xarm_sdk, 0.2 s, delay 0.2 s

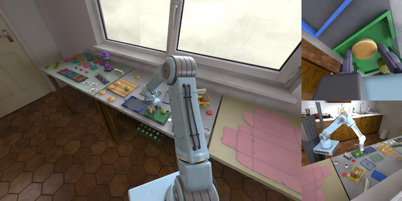R 582 -14 825, -1 1 -100, 27 -96 -1, 57. Base. Head -18 42. Camera 20 159 1461, 71 -23 -67, -31 -95 0
arm.set_servo_cartesian([581.5, -14.0, 825.4, -179.2, 0.5, 15.9])
arm.set_gripper_position(677)
base.move(0.0, 0.0, 0.0)
head.move(-18.0, 42.0)

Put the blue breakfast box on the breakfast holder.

arm.set_servo_cartesian([581.9, -13.0, 851.0, -179.0, 0.9, 15.9])
arm.set_gripper_position(264)
